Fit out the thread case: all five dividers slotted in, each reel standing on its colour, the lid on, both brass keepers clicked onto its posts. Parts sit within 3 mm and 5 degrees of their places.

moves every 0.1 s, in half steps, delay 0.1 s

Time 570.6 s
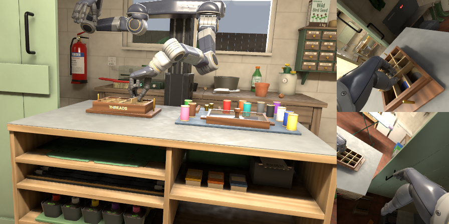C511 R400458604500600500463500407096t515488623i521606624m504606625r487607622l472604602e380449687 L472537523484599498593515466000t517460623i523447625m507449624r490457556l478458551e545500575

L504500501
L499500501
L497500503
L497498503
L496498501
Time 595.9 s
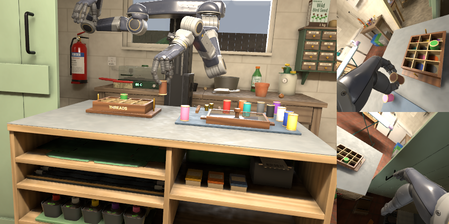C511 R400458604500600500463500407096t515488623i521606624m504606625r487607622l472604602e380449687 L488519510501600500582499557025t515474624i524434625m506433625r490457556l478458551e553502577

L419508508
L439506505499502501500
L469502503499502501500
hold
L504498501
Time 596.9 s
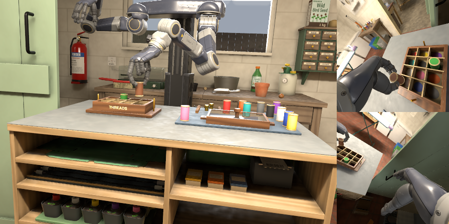C511 R400458604500600500463500407096t515488623i521606624m504606625r487607622l472604602e380449687 L474524511500600500583500555025t515474624i524434625m506433625r490457556l478458551e546500575

L504562501501500501500
L504556501
L503542503
L501526501
L501510501
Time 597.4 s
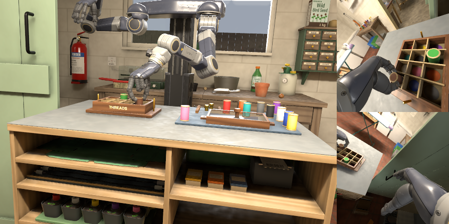C511 R400458604500600500463500407096t515488623i521606624m504606625r487607622l472604602e380449687 L474536510500600500583500555025t515474624i524434625m506433625r490457556l478458551e546504579

hold
hold
hold
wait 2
L504500501
hold
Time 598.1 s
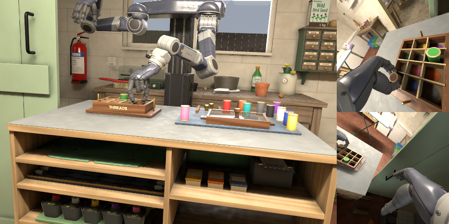C511 R400458604500600500463500407096t515488623i521606624m504606625r487607622l472604602e380449687 L474536510500600500583500555025t515474624i524434625m506433625r490457556l478458551e546505579

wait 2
Lt500495499i500503499m500503499
Lt500499500i500501500m500501500
Lt500501500i500498500m500498500
Lt500502500i500497500m500497500
Lt500504500i500496500m500496500
Lt500505500i500495500m500494500r500501502l500501501
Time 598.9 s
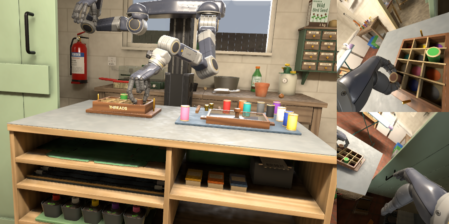C511 R400458604500600500463500407096t515488623i521606624m504606625r487607622l472604602e380449687 L475536510500600500583500555030t515476624i524431625m506431625r490457556l478458551e546505580

Lt500503500i500496500m500496500r500503503l500501503
Lt500502500r500502506l500501503
Li500499500r500501504l501501506
hold
L501484501r500500502l501501504
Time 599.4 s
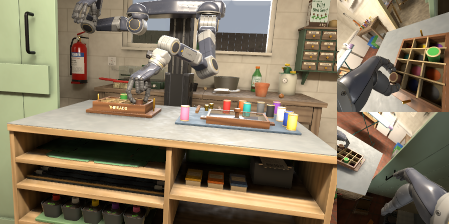C511 R400458604500600500463500407096t515488623i521606624m504606625r487607622l472604602e380449687 L474536510500600500583500555039t515480624i524427625m506426626r490459562l479460557e546505580

L503456500r500500502l500500502
L518440493i500499500m500499500r500500502l500500501
L548442480500498500500r500500502l500500501
L572462470500496500500r500500502
L586488461500496500500e537490491
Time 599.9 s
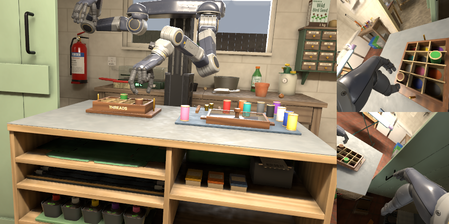C511 R400458604500600500463500407096t515488623i521606624m504606625r487607622l472604602e380449687 L481524507500600500583500556039t515480624i524426625m506426626r490460565l479461559e549502576

L592506458500496500500e538492493
L593510457500494500500
L593510457
L592510458500496500500
L582508463500496500500
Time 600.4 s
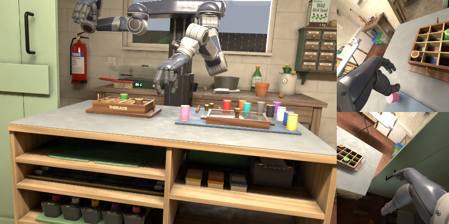C511 R400458604500600500463500407096t515488623i521606624m504606625r487607622l472604602e380449687 L505526496500600500580500559040t515480624i524426625m506425626r490460566l479461560e559500575

L566506470500496500500
L544502481
L520502494499498499500
L504500501
hold
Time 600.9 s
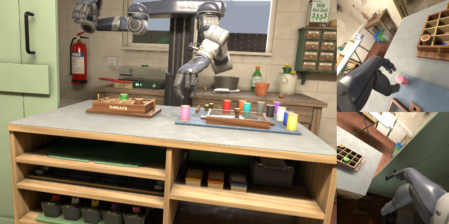C511 R401458603500600500463500407096t515488623i521606624m504606625r487607622l472604602e380449687 L518528490500600500579500562040t515480624i524426625m506425626r490460566l479461560e562498574

hold
hold
L499520501
L499540501
L500546503
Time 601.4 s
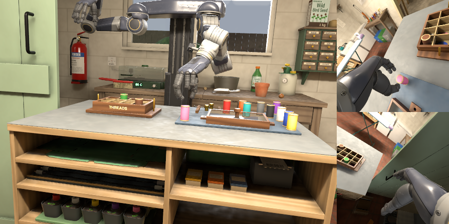C511 R401458604500600500463500407096t515488623i521606624m504606625r487607622l472604602e380449687 L517531490500600500579500562040t515480624i524426625m506425626r490460566l479461560e561499575

L500538503
L500522503
L501506501
hold
Lt500496500i500504500m500505500
Lt500495500i500505500
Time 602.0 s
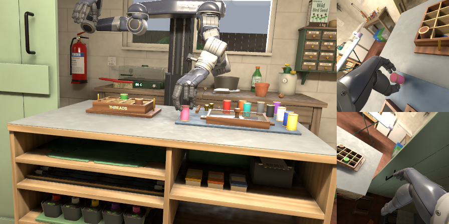C511 R400458604500600500463500407096t515488623i521606624m504606625r487607622l472604602e380449687 L517537490500600500579500562038t515479624i524426625m506426626r490460566l479461560e560501576

Li500505500m500506500
Lt500496500i500505500m500506500
Lt500496500i500505500m500506500
Lt500501500i500505500m500506500
Lt500498500i500501500m500502499
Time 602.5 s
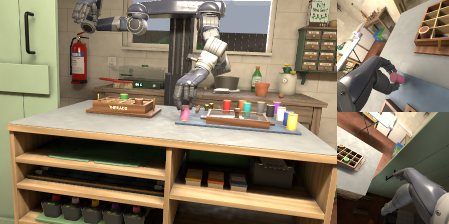C511 R400458604500600500463500407096t515488623i521606624m504606625r487607622l472604602e380449687 L517537490500600500579500562027t515476625i524434626m506434626r490460566l479461560e561501576

Lt500492498i499501499m500502498r500500499l500500499
Lt501486497i499502499m500503498r500500497l500500497
Li499504499m500505498l501500497
Li499506499m500507498r500500497
Lr500500497l501499498
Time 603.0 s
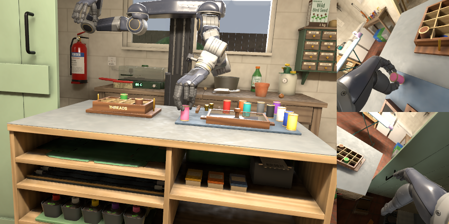C511 R400458604500600500463500407096t515488623i521606624m504606625r487607622l472604602e380449687 L517537490500600500579500562025t515474624i524433625m506434625r490460563l479461557e561501576

Ll500500498
Lr500500497l500500498
Ll500500498
L501494501r500499497l500499498
L501468501
